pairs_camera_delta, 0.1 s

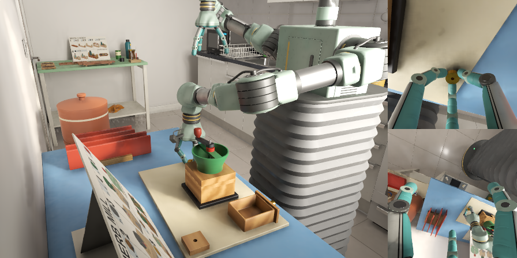R 52 -324 1162, 0 93 38, 36 35 -86, 142, tips 0 -82 147, 71 41 147, -71 41 147. L -9 112 1010, 0 93 38, -99 -7 16, 25, tips 0 20 147, 18 -10 147, -17 -10 147. Base. Camera 513, 0 -93 -38

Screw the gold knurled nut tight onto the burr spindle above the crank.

R: position x=+0 y=+0 z=+0 | L: position x=+0 y=-1 z=+0 grip=-18 thumb thumb_x=+0 thumb_y=-15 thumb_z=-7 index index_x=-19 index_y=+10 index_z=-10 middle middle_x=+16 middle_y=+10 middle_z=-10 | base forward=+0 left=+0 turn_left=+0.0
